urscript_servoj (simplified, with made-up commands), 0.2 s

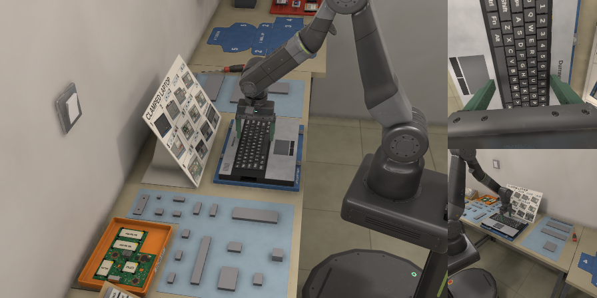R joints -13 34 99 0 47 84, 493 33 872, 0 0 -100, 95 32 0, 93. Torso joints 416. Base. Camera -28 1139 1744, 40 -69 -60, -87 -48 -2
servoj([-0.2255, 0.5979, 1.7300, 0.0055, 0.8130, 1.4642])
rq_move(38)
set_torso([0.416])
set_base([0.000, 0.000, 0.0000])

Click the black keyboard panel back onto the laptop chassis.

servoj([-0.2226, 0.4994, 1.7343, 0.0049, 0.9084, 1.4619])
rq_move(0)
set_base([0.000, 0.000, -0.0002])
